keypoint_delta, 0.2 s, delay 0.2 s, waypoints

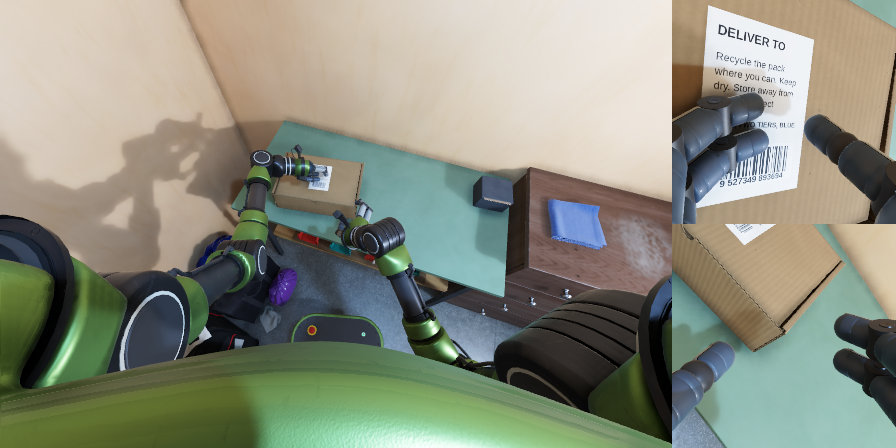R 49 685 367, -4 59 81, 69 -57 44, 59, tips 0 -39 146, 12 38 147, -12 37 147. L -59 774 584, 54 78 33, 84 -53 -12, 22, tips 0 21 146, 12 -20 147, -12 -16 145. Base. Camera 1662, 0 90 44, 100 0 0

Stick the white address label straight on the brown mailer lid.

R500500500498502498504497502t500500500i500500500m500500500 L501493494503498500496503501t500500500i500500500m500497501 B500500500
